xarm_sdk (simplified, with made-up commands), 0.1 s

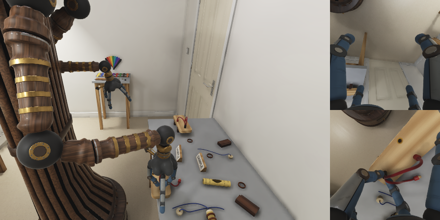R 496 -319 59, 0 0 -100, 99 -11 0, 13, tips 0 -16 179, 145 0 158, -1 16 180, -146 0 158. L 239 424 190, 23 26 -94, -87 48 -8, 195, tips 0 110 179, 110 0 179, 0 -110 179, -110 0 179. Base. Camera 380 -902 757, 16 88 -45, 99 -15 6
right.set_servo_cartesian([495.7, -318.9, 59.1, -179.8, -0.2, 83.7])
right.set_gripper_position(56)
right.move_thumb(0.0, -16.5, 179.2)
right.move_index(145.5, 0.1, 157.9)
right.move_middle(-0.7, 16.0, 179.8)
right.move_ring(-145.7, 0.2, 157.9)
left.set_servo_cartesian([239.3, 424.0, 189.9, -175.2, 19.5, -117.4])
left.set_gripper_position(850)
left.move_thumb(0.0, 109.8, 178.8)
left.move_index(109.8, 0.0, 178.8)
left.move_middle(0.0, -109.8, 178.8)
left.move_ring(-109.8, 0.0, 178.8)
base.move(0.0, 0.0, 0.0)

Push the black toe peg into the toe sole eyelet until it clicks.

right.set_servo_cartesian([495.5, -318.8, 58.6, -179.8, -0.3, 83.5])
right.set_gripper_position(0)
right.move_thumb(0.0, -10.4, 179.2)
right.move_index(145.8, 0.1, 157.7)
right.move_middle(0.3, 14.0, 178.8)
right.move_ring(-145.6, 0.2, 157.7)
left.set_servo_cartesian([239.3, 423.9, 190.0, -175.1, 19.5, -117.4])
base.move(0.0, -0.2, 0.0)
